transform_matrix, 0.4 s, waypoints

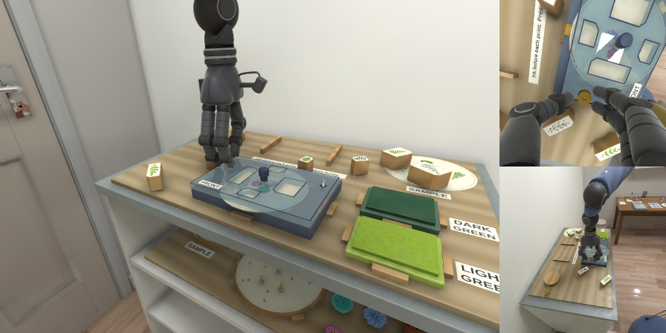R 686 -237 73, 0 0 -100, -96 -29 0, 32, tips 0 -28 176, 15 26 178, -15 27 178. Camera 321 -587 276, 70 57 -43, 61 -79 -5
matrix: 0.287 -0.958 0.002 0.686 -0.958 -0.287 0.001 -0.237 -0.001 -0.002 -1.000 0.073; gripper: 0.032; thumb: 0.000 -0.028 0.176; index: 0.015 0.026 0.178; middle: -0.015 0.027 0.178

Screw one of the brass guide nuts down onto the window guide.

matrix: 0.892 -0.451 -0.003 0.684 -0.451 -0.892 0.002 -0.235 -0.003 -0.001 -1.000 0.073
